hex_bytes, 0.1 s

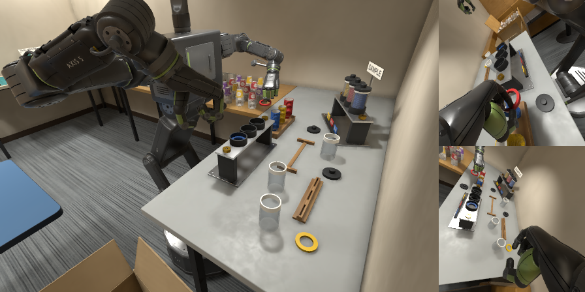R -47 211 418, -1 100 0, 89 1 46, 11, tips 18 29 106, 18 65 108, 6 43 74, -10 40 66, -21 39 60. L 213 417 1069, 0 100 0, 33 0 94, 0, tips 17 -35 106, 19 -53 107, 7 -44 66, -10 -42 59, -22 -40 54. Base. Camera 573, -3 53 85, 100 6 0

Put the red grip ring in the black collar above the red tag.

800800800800800800E2E8008008008008008008008008008008008008008008007E97407AB7FB7FF8E2FFF800800800800800800800800800800800800800800800800800800
